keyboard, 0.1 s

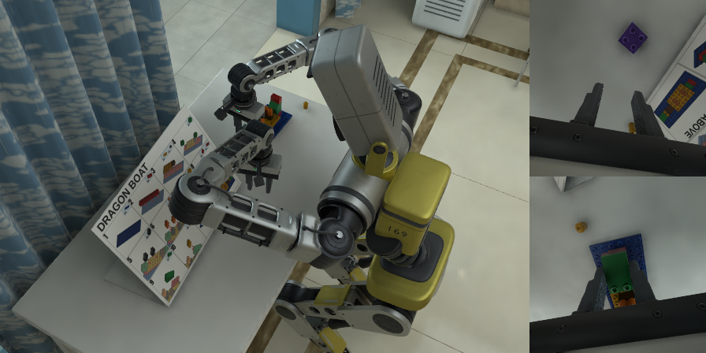R -64 1189 1087, 0 100 0, -85 0 53, 31. L -21 1193 891, 0 100 0, -98 0 21, 40. Base. Camera 1274, 0 79 61, 100 0 0

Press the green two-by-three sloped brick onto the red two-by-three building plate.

R> x31
